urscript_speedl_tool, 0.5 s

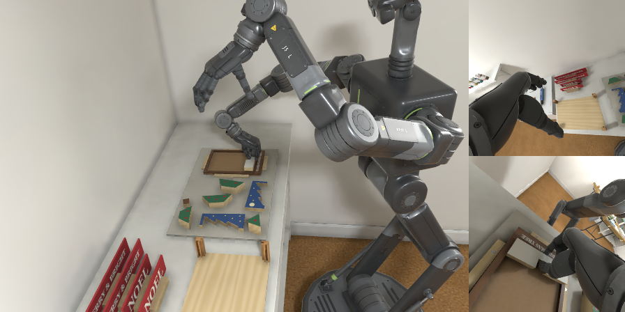R -12 996 1439, 1 100 -4, 98 -2 -18, 4, tips 15 34 124, 15 62 125, 7 45 62, -10 43 56, -22 42 51. L -60 420 855, 0 100 0, 98 0 20, 96, tips 15 12 123, 21 -106 124, 4 -106 125, -13 -107 122, -28 -104 102. Base. Camera 1040, -5 56 83, 100 9 0

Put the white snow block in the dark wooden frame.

speedl(in_tool([-0.003, -0.001, 0.004, 0.01, 0.08, 0.00]), a=5) # right
rq_move(255) # right
set_thumb([0.000, 0.000, 0.000]) # right
set_index([0.000, 0.000, 0.000]) # right
set_middle([0.000, 0.000, 0.000]) # right
set_ring([0.000, 0.000, 0.000]) # right
set_little([0.000, 0.000, 0.000]) # right
speedl(in_tool([0.000, 0.000, 0.000, 0.00, 0.00, 0.00]), a=5) # left
rq_move(0) # left
set_thumb([0.000, 0.000, 0.000]) # left
set_index([0.000, 0.000, 0.000]) # left
set_middle([0.000, 0.000, 0.000]) # left
set_ring([0.000, 0.000, 0.000]) # left
set_little([0.000, 0.000, 0.000]) # left
set_base([0.000, 0.000, 0.000])
